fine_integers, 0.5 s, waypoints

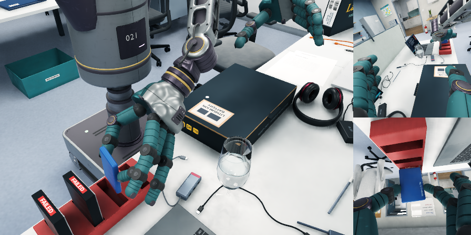R 619 -438 884, -5 -83 -55, 99 -12 8, 67, tips 0 -48 224, 37 124 232, 0 48 234, -37 124 232. L 700 161 1047, 42 -87 -25, -88 -33 -33, 202, tips 0 120 232, 37 -117 234, 0 -117 234, -37 -117 234. Camera 1040 -664 1399, -53 56 -64, 73 69 0
61947,-43773,88384,17448,14816,-8547,6748,0,-4801,22447,3685,12431,23210,0,4777,23355,-3685,12429,23175,69985,16139,104677,16191,-14551,15581,20170,0,11957,23179,3685,-11691,23447,0,-11691,23447,-3685,-11691,23447

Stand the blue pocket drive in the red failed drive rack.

62024,-43945,87275,17406,14873,-8390,5250,0,-3086,21977,3685,12425,23232,0,1837,22552,-3685,12499,23172,69998,16127,104743,16153,-14554,15597,20170,0,11957,23179,3685,-11692,23446,0,-11692,23446,-3685,-11692,23446
